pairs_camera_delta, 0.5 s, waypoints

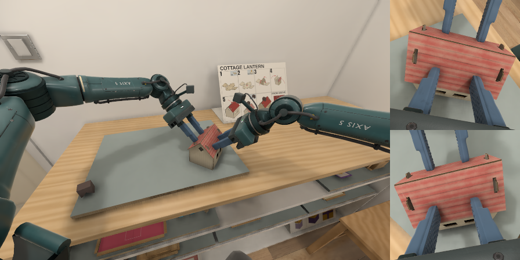R 80 38 461, -62 41 66, 45 -50 74, 40. L 8 16 492, 62 77 14, -45 50 -74, 40. Base. Camera 393, 0 -83 -56

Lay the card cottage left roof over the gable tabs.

R: position x=+16 y=-6 z=-14 rotation rx=+0.0 ry=+0.1 rz=+0.0 grip=+10 | L: position x=-9 y=-12 z=-2 rotation rx=+0.1 ry=+0.4 rz=-0.3 grip=-1 | base forward=+0 left=+0 turn_left=+0.0
